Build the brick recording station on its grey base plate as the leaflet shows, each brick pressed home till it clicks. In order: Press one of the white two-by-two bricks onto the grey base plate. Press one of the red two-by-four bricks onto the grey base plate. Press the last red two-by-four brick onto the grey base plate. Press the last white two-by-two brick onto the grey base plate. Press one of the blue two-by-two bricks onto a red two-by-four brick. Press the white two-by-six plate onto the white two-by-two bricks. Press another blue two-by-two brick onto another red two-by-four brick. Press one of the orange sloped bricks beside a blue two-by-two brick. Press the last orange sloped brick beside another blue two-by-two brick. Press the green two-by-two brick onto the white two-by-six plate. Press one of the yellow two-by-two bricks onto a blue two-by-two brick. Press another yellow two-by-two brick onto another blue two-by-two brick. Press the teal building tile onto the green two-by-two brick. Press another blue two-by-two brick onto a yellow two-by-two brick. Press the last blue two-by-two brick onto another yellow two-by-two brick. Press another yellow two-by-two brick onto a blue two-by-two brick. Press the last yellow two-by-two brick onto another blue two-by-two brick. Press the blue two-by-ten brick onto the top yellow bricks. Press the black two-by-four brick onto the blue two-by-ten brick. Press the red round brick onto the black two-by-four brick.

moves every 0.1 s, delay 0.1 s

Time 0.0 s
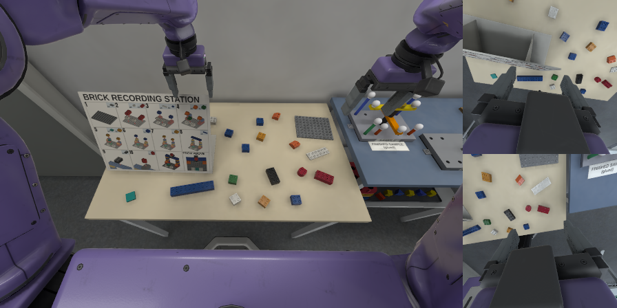C559 R587585332500600500600500498094e544507264 L472591357500600500600500499094e448513280 E501559

hold
R500498500 L500498500
R500492500e500492500 L500492500e500492500
R500484500e500484500 L500484500e500484500
R500475500e500476500 L500475500e500476500
R500468499e500472499 L500468499e500472499
R500467499e500471498 L500467499e500471499
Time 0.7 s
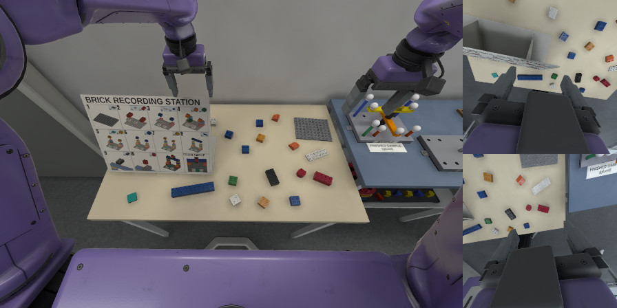C559 R587584332500600500600500498094e544507264 L472591357500600500600500499094e448513280 E501559

R500469500e500471499 L500469500e500471499
R500470500e501471499 L500470500e500472500
R500471500e500472500 L500472500e500472500
R500471500e500472500 L500472500e500472500
R500472500e500472500 L500472500e500472500
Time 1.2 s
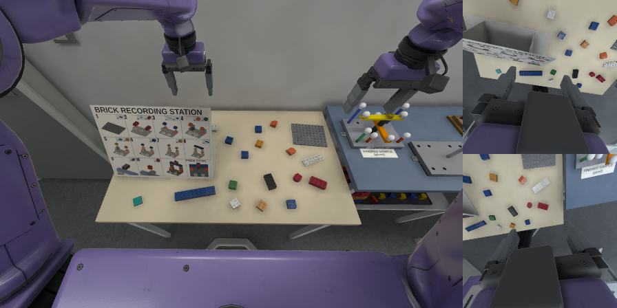C559 R587583332500600500600500498094e544507263 L472590357500600500600500499094e448513280 E501559

R500473500e500472500 L500472500e500472500
R500474500e500472501 L500473500e500472500
R500477500e500473502 L500477500e500473501
R500483500e499478502 L500484500e500478502
hold
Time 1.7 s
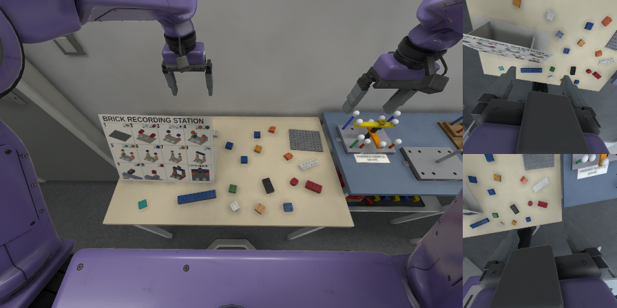C559 R587583332500600500600500498094e544507263 L472590357500600500600500499094e448513280 E501559

hold
hold
hold
hold
Re507497496
Re515493493
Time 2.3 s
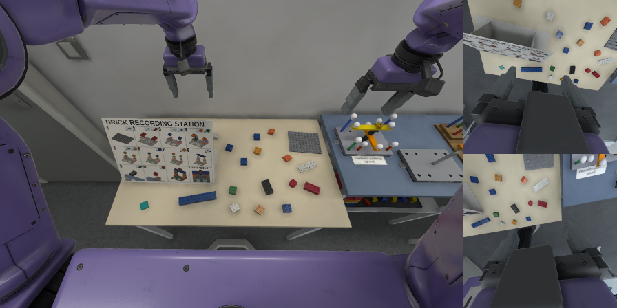C559 R587585332500600500600500498094e544507264 L472592357500600500600500499094e448513280 E501559

Re519492492
hold
hold
hold
hold
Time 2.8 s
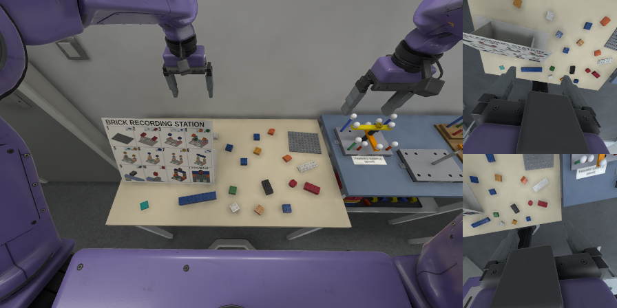C559 R587585332500600500600500498094e549505262 L472592357500600500600500499094e448513280 E501559

B500500499
B500500492
B500500478
R501500499 L502499500 B500500461
B500500447
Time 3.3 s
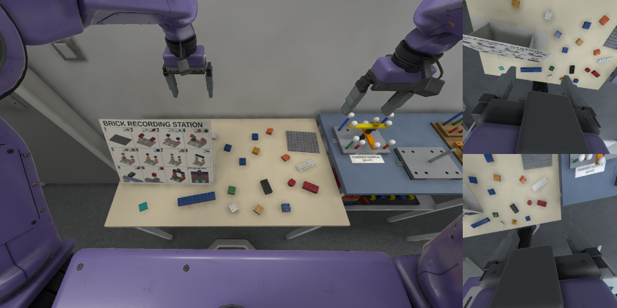C559 R588585332500600500600500498094e550505262 L473592357500600500600500499094e448513280 E501559

R503501499 B500500437
R503500499 B500500430
L501500499 B500500428
B500500429
B500500434
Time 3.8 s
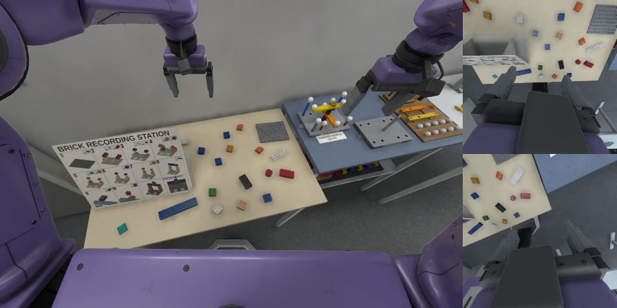C559 R588585332500600500600500498094e549505261 L473591357500600500600500499094e448513280 E501559

B500500443
B500500455
B500500470
R497500500 B500500486
R496499501 L496500500 B506500499
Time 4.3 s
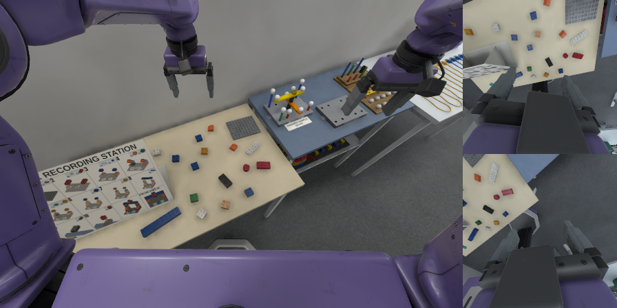C559 R588585332500600500600500498094e549505262 L473592357500600500600500499094e447513280 E501559

B518500505
R498500503 B533500507
L500503506 B545500509
B555501512
B560501513
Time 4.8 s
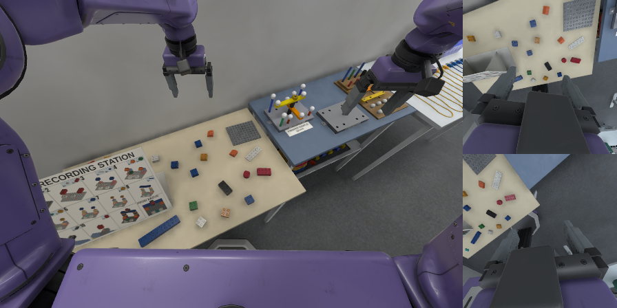C559 R587584333500600501600500498094e549505263 L472591358500600501600500499094e448513282 E501559

B561501512
B557501510
B549500509
B538500506
B524500505
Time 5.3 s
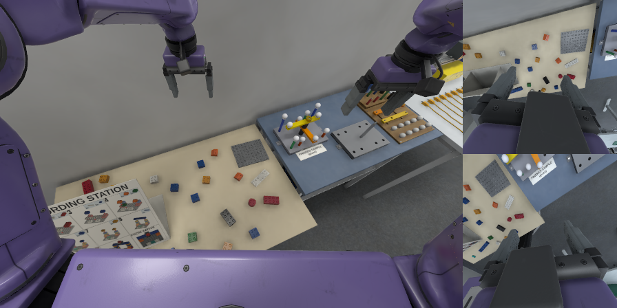C559 R587585332500600500600500498094e549505261 L472592357500600500600500499094e448513279 E501559

hold
hold
hold
hold
hold
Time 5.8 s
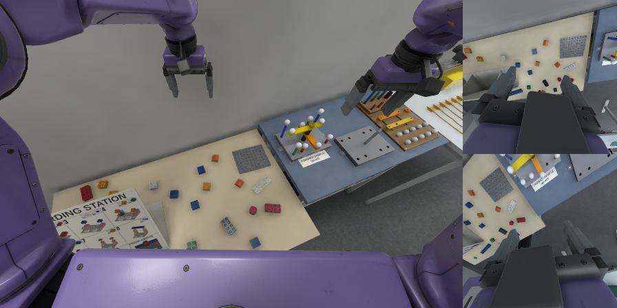C559 R587585332500600500600500498094e549505262 L472591357500600500600500499094e448513281 E501559

hold
hold
hold
hold
hold
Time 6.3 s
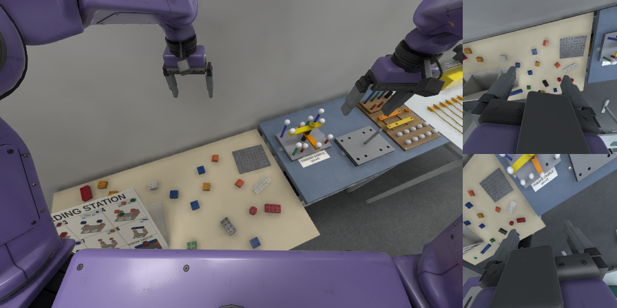C559 R587585332500600500600500498094e549505261 L472592357500600500600500499094e448513280 E501559

hold
hold
E503501
E520506
E547513
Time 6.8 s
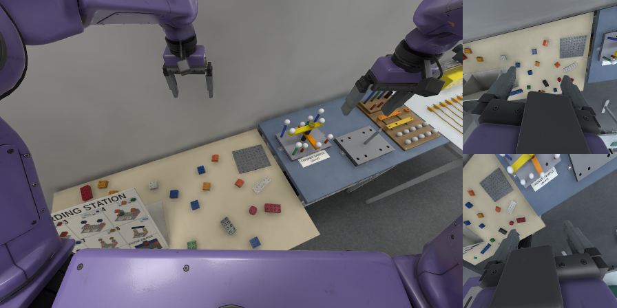C559 R588585332500600500600500498094e549505261 L473592357500600500600500498094e448513280 E501559

E570519
E574521
E555516
hold
hold
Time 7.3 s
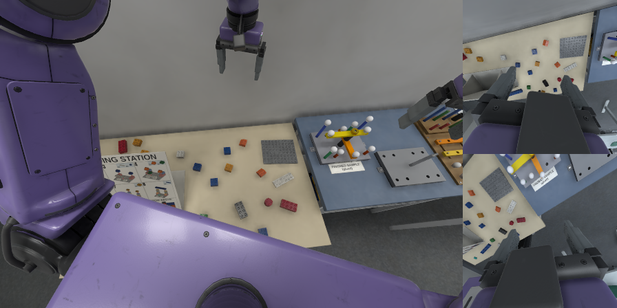C564 R613583304500600500595500469094e556503247 L510590361500600500595500469094e464512295 E518564

hold
hold
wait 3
L498502500
L492507501499499501500e494501506
L482517501497498503500e487504513
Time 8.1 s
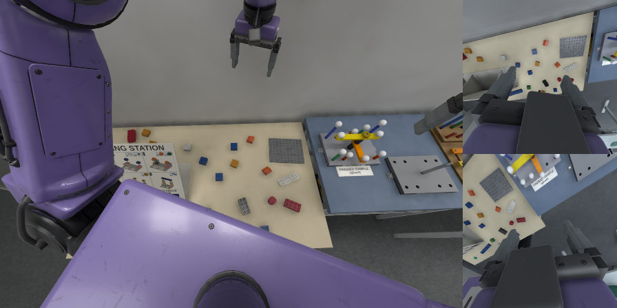C564 R616583299500600500594500465094e556503245 L516590361500600500594500465094e467512297 E520564

L471529502496496504500e478507521
L460541501494495506500e468512528
L452551500494495506500e459517534
L447559496494495507500e451524538
L446564493495496506500e443530538
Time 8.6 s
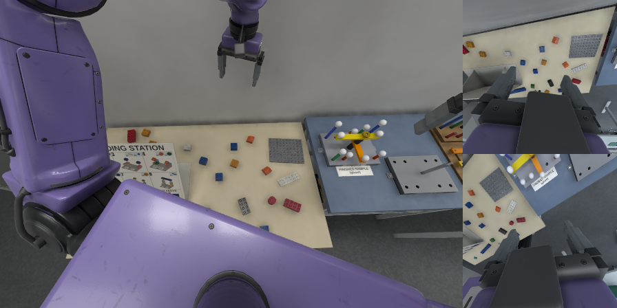C564 R616583299500600500594500465094e556503245 L504602361494600494595504470094e458515305 E520564

L447566489496497504500e438537536
L450566487499497502500e435543531
L455563485501497500500e434547524
L462558485504497498500e435549517
L469551486505497496500e439548509
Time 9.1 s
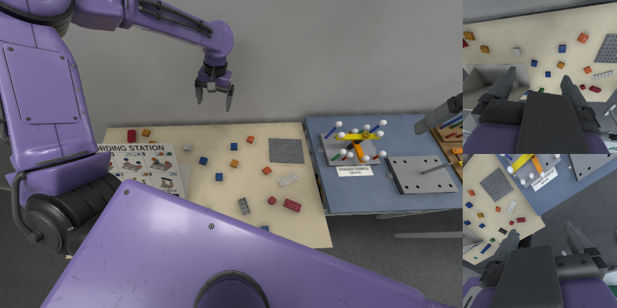C564 R616583299500600500594500465094e556503245 L484628357490599489596507475094e434529319 E520564

L476542488507496494500e444545502
L481534490507496494500e451540496
L486525493507496494500e459533493
L490518495506497495500e470525493
L494511497e480516494
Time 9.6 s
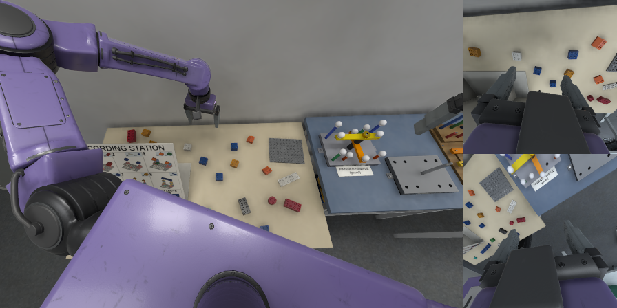C564 R616583299500600500594500465094e556503245 L473645353497600496598502480094e412547321 E520564

L497506498502499498500
hold
hold
hold
hold
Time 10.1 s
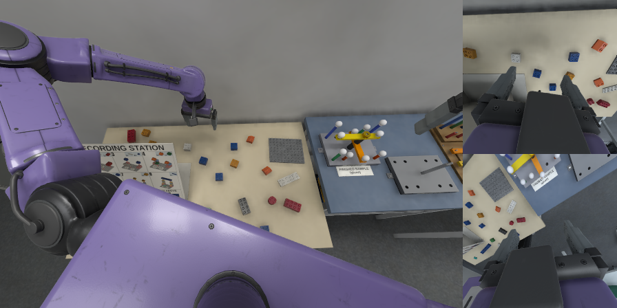C564 R616583299500600500594500465094e556503245 L472648352500600500598500482094e407551319 E520564

L495506499500499500460
L489513498501498500460
L480525496500497500465
L473535495500497500500
L465545493500496500500e482521493
L461550492500496500500e481524492
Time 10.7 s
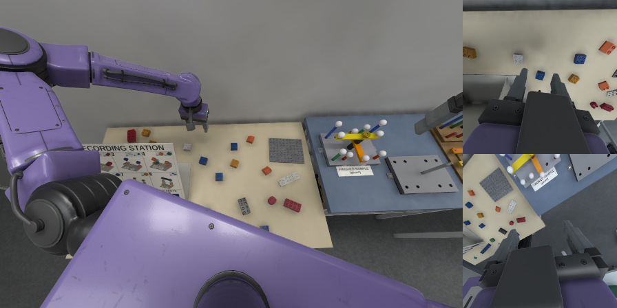C564 R616583299500600500594500465094e556503245 L467654351500600500599500484050e404554318 E520564

L461550492500496500500e483524492
L464547492500496500500e486521493
L471538494
L478528495501497500500
L487517497
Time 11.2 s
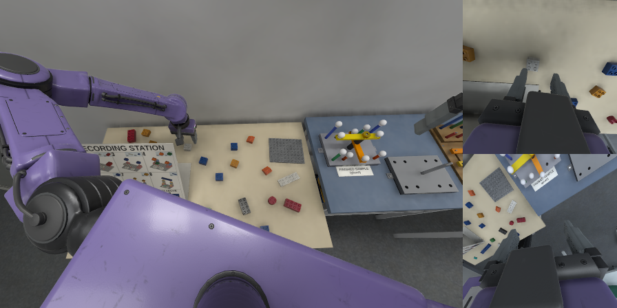C564 R616583299500600500594500465094e556503245 L452674348500600500599500490050e399563316 E520564

hold
hold
L499500500
hold
hold
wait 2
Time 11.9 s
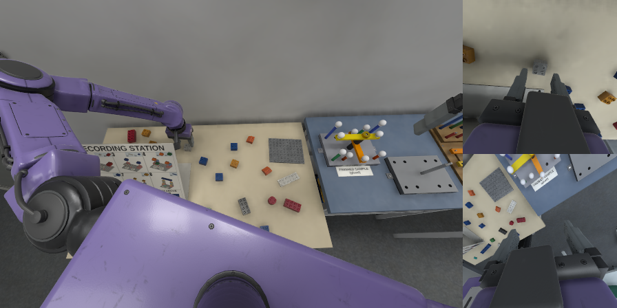C564 R616583299500600500594500465094e556503245 L449678348500600501600500491050e398565315 E520564

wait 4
L501505500
L501511500
L501518501
L500523501
L500523501
L500519500
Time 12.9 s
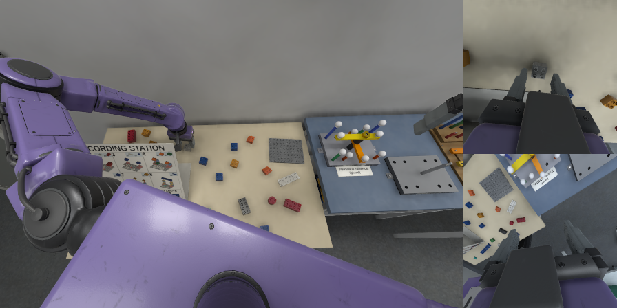C564 R616583299500600500594500465094e556503245 L449683348500600500600500491050e400566318 E520564

L500512500
hold
hold
L500501500500500500460
L500500500499500500460
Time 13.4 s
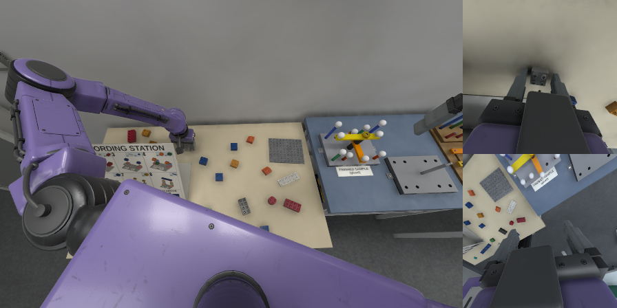C564 R616583299500600500594500465094e556503245 L449688348500600501600500491050e403568320 E520564

L500500500499500500460
L500500500500500500490
L500500500500500500490
L500500500500500500490
hold
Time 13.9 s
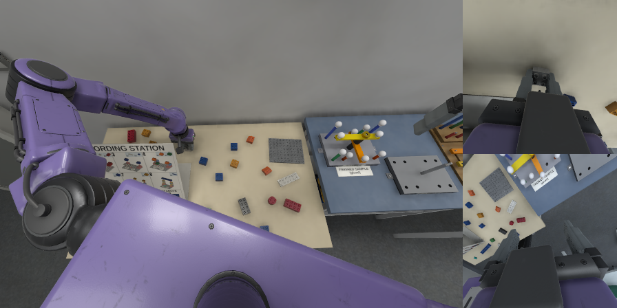C564 R616583299500600500594500465094e556503245 L449688348500600500600500491030e403568320 E520564

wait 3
L501493500500501500500
L503485499500502500500e492495494
L515478498500506500500
L530475496500512500500
L547478493500519500500
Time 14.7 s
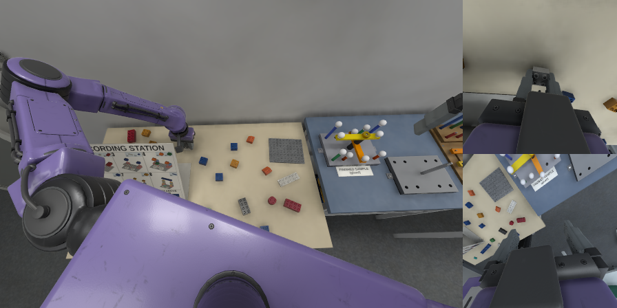C564 R616583299500600500594500465094e556503245 L450684348500600500599500489030e402567319 E520564

L559484492500524500500e536493521
L566491491500527500500e545496524
L569495490500528500500e551502524
L570498490500528500500e552503521
L570498490500529499500e555507518
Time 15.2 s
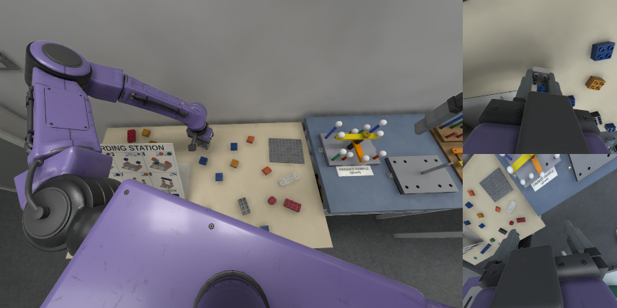C564 R616583299500600500594500465094e556503245 L472678345500600500591500459030e416564326 E520564

L570499490500529499500e554507514
L570499489500529499500e556511511
L570499489500528500500e554511507
L571499489500528500500e555514504
L570499490500528500500e556514500
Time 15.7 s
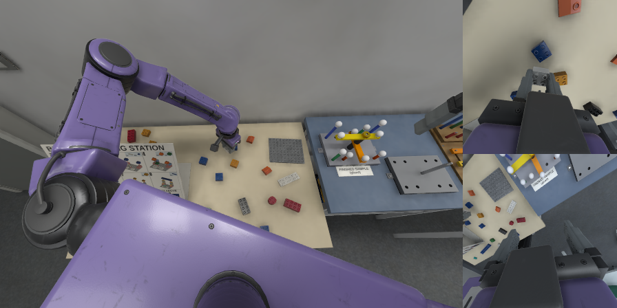C564 R616583299500600500594500465094e556503245 L500678341500600500568500427030e438567332 E520564

Re500500500 L570498490500528499500e554516496
L570499490500529499500e553519493
Re500499500 L570499490500529499500e553521489
L570500490500529499500e554522484
L569500491501528499500e554525480
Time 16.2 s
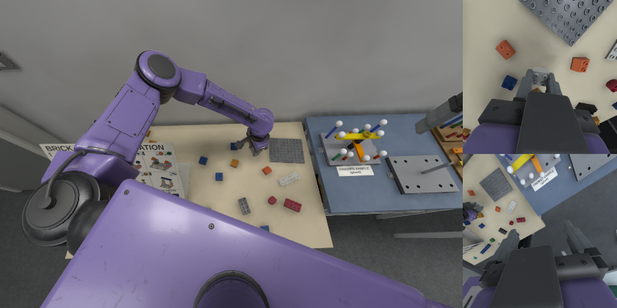C564 R616582299500600500594500465094e556503245 L529676337500600499534500406030e460573331 E520564

L565505491501526499500
L558508492501523499500
L543512494501517500500
L528514496501511500500
L514511499
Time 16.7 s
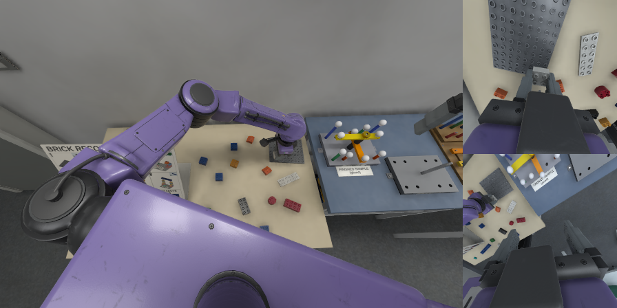C564 R616583299500600500594500465094e556503245 L553679333500600500499500400030e481584321 E520564

hold
L501503501500501499500
hold
hold
hold
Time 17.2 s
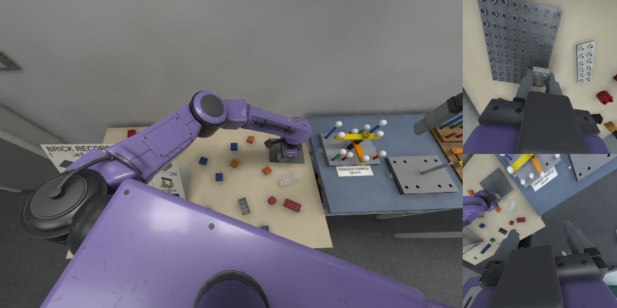C564 R616583299500600500594500465094e556503245 L557682333500600500494500400030e485588318 E520564

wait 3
L499503500
L499506500
L499507500
L500507499
L500507499
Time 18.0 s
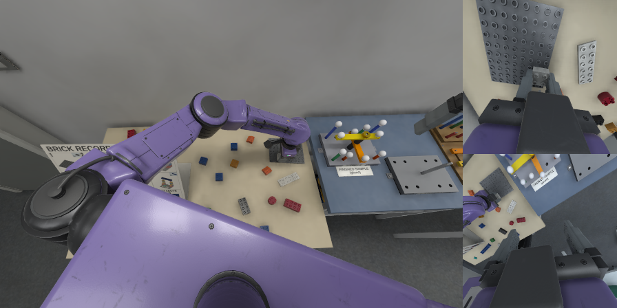C564 R616583299500600500594500465094e556503245 L557684333500600500494500400030e485589317 E520564

L500508500
L500510500
L499512500500499500500
L499512500
hold
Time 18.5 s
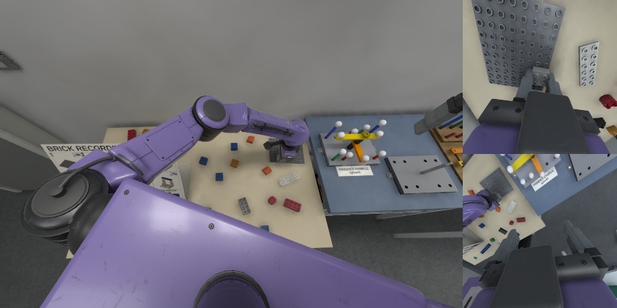C564 R616583299500600500594500465094e556503246 L557686333500600500495500400030e486590317 E520564

hold
hold
L499504500
L499500500500500501514
L499499500
L500497500500500500500
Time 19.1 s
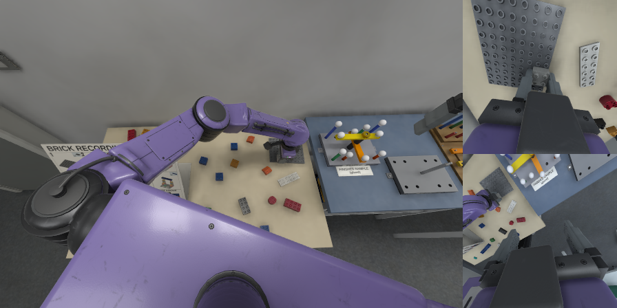C564 R616583299500600500594500465094e556503246 L557686333500600500495500400044e486590316 E520564

hold
hold
hold
hold
hold
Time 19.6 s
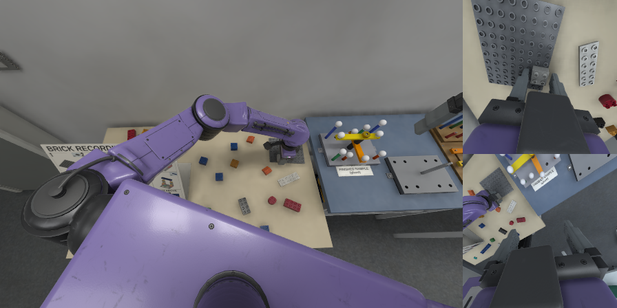C564 R616583299500600500594500465094e556503245 L557686333500600500495500400044e486590317 E520564

hold
L499492500e496497504
L495484501500498500500e490491510
L481477504500494500500
L464476506500489500506
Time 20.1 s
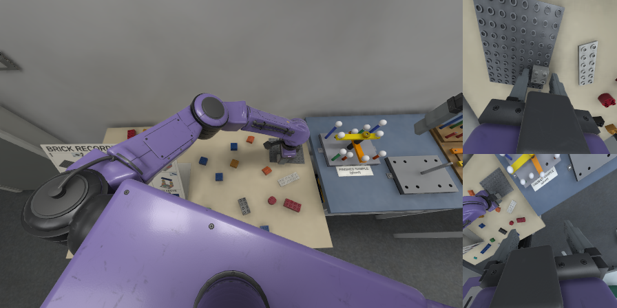C564 R616583299500600500594500465094e556503245 L557684333500600500495500400044e484588318 E520564

L446480510500485500500
L434487511500481500500e443470529
L427493511499479501500e440475524
L425498511499478501500e439477518
L424500512499477500500e438479513
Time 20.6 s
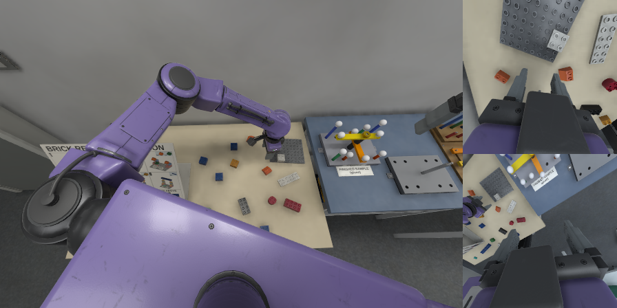C564 R616583299500600500594500465094e556503245 L537676337501600501515501401050e466576329 E520564

L424501512499477500500e439481509
L424501512499477500500e438486504
L424501512499478501500e440486499
L424501512500478501500e439489495
L424501511500478501500e441491491
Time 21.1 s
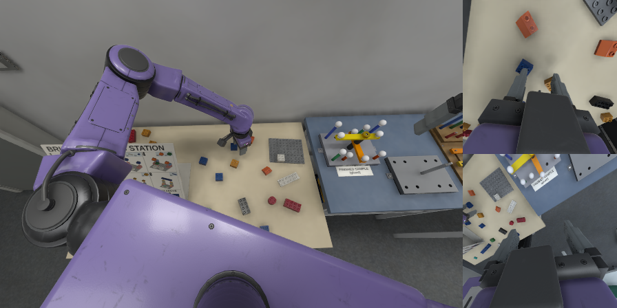C564 R616583299500600500594500465094e556503245 L507677342501600500545500411050e441570332 E520564

L425501511500478500500e439491486
L426501512499478500500e440495482
L425502512499478500500
L425501512499478501500
L425501512500478501500e447499471
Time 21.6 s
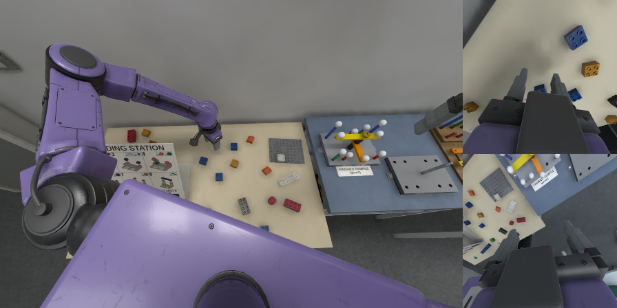C564 R616583299500600500594500465094e556503245 L477677347501600500570499429050e417566327 E520564

L426501512500478501500e448502467
L426501512500478500500
L426501512500478500500
L425501512500478501500
L425501512500478501500
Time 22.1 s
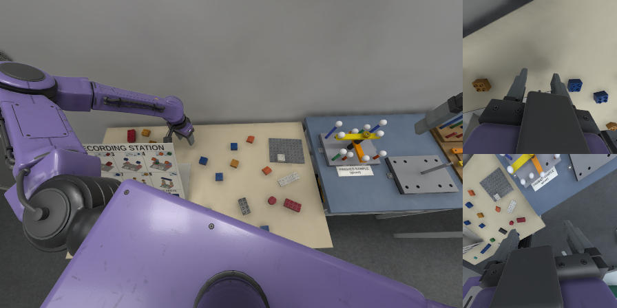C564 R616583299500600500594500465094e556503245 L447677352501600500588499453050e396567314 E520564

L425501512500478501500
L426501512500478500500
L426501512500478500500
L425501512500478501500
L425501512500478501500
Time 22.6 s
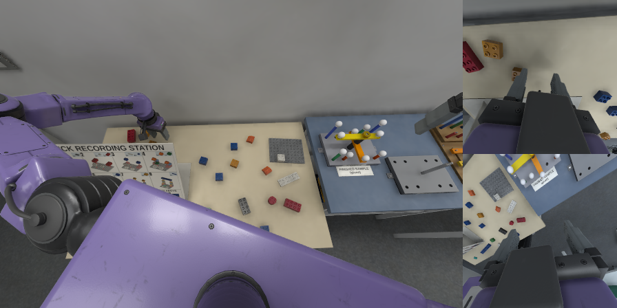C564 R616583299500600500594500465094e556503245 L417677357501600500598499482050e384570300 E520564

L427501512500478501500
L436501511500480500500
L446501510500484500500
L454500508500486501500
L459500507500488501500
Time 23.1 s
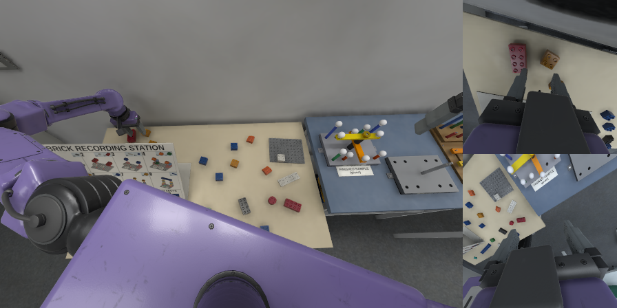C564 R616583299500600500594500465094e556503245 L389678362501600500599499511050e381572296 E520564

L471499505
L484500503
hold
hold
hold
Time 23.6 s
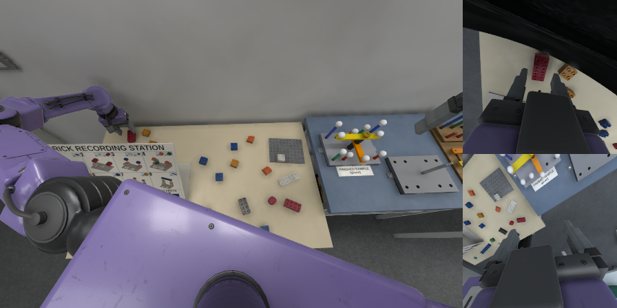C564 R616583299500600500594500465094e556503245 L378678364500600500598500522050e382572297 E520564

hold
R500503499499500500500 L500500500500499500500
R499510496496499500500e505500503
R499521491492497501500e510501506
R498533485487495502500e517503509 Le498502497
R497545478482492502500e523506513
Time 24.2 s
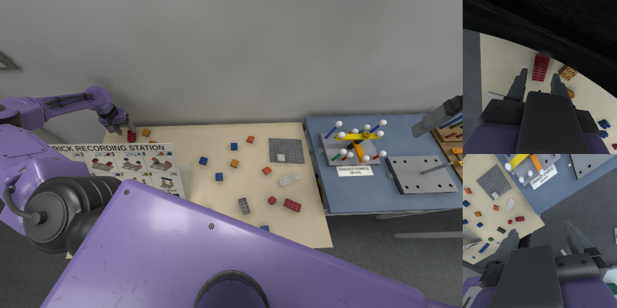C564 R616585298500600497594499466094e558503246 L378678364500600500597500522050e383572298 E520564

R495554472478489502500e528509516
R493562466475486502500e534512519
R491566462473482503500e539516521
R489569459473478504500e543521523
R488570459475474504500e546526523
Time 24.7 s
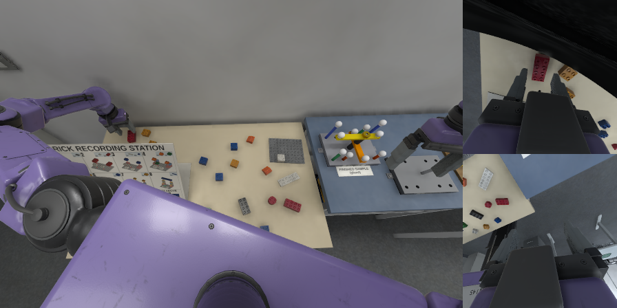C564 R613607287500594467598494482094e569507252 L378678364500600500597500522050e382573297 E520564

R485570460477470505500e549531522
R483570464481466507500e551536519
R479569470486464509500e552541517
R475568477492463510500e551545513
R470566484498464512500e550548508
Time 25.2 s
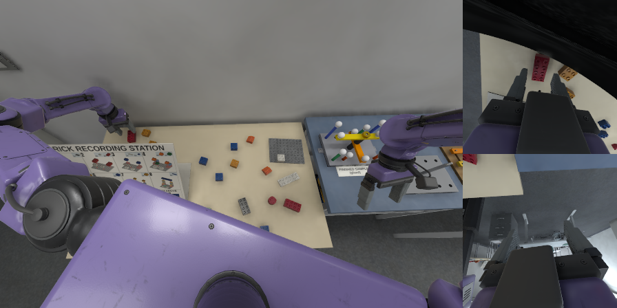C564 R607636271512580441597503524094e589520261 L378678364500600500597500522050e382573297 E520564

R464563492505466514500e548550503
R458558500510469516500e545551498
R454552507514472517500e541550494
R451545513518476518500e538549489
R451537517520480517500e535546485
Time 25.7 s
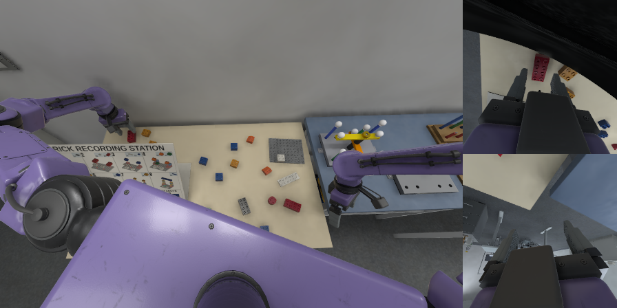C564 R593661268522585453573517566094e607540263 L378678364500600500597500522050e382573297 E520564

R453528520521484517500e529543483
R457520521521487515500e526538481
R462513522520490514500e521534481
R468507521518493512500e517529482
R474504519516495510500e514522484
